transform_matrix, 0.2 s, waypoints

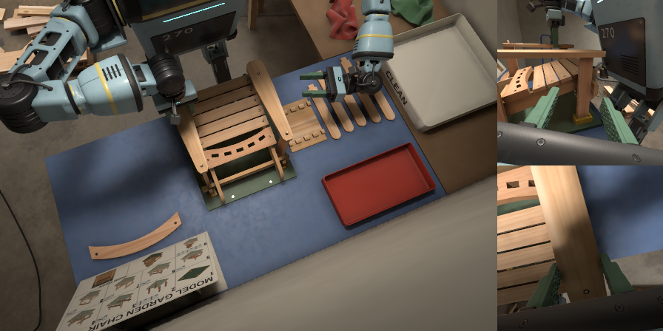R 326 -126 224, 0 -1 -100, 0 -100 1, 55. L 352 276 173, -35 -94 -2, -92 34 -19, 60. Base. Camera 782 -126 1112, -25 13 -96, 38 93 3
right matrix: 1.000 0.004 0.003 0.326 0.004 -1.000 -0.005 -0.126 0.003 0.005 -1.000 0.224; gripper: 0.055
left matrix: -0.185 -0.920 -0.347 0.352 0.046 0.345 -0.938 0.276 0.982 -0.189 -0.021 0.173; gripper: 0.060
base: 0.000 0.000 0.000

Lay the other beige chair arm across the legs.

right matrix: 1.000 -0.005 0.003 0.326 -0.005 -1.000 -0.005 -0.127 0.003 0.005 -1.000 0.224; gripper: 0.066
